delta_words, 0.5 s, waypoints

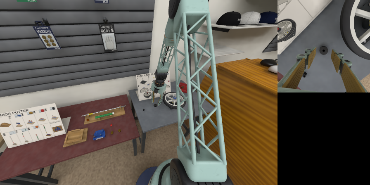R 188 736 690, 0 100 0, 82 0 -58, 58. Camera 798, 0 66 75, 100 0 0

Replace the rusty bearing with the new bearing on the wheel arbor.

R down 36 near 1 tipaway 0
